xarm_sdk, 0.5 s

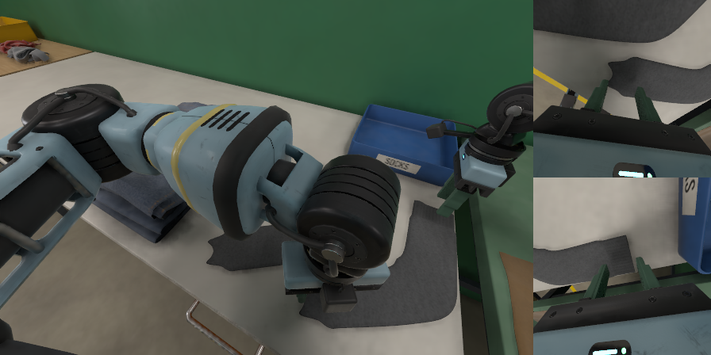R 568 -306 864, -7 3 -100, 92 -38 -8, 48. L 342 -48 869, 1 -6 -100, 21 -98 7, 48. Base. Head 10 45. Camera 221 14 1223, 70 12 -71, 17 -98 0
right.set_servo_cartesian([567.9, -305.8, 864.1, -175.5, 0.0, 67.6])
right.set_gripper_position(373)
left.set_servo_cartesian([342.3, -47.7, 869.1, 176.3, 0.2, 11.9])
left.set_gripper_position(373)
base.move(0.0, 0.0, 0.0)
head.move(10.0, 45.1)

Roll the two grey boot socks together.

right.set_servo_cartesian([567.9, -305.8, 843.1, -175.5, 0.0, 67.5])
right.set_gripper_position(411)
left.set_servo_cartesian([341.4, -43.7, 847.1, 176.2, 0.2, 11.9])
left.set_gripper_position(412)
base.move(0.0, -0.1, 0.0)
head.move(9.9, 45.1)
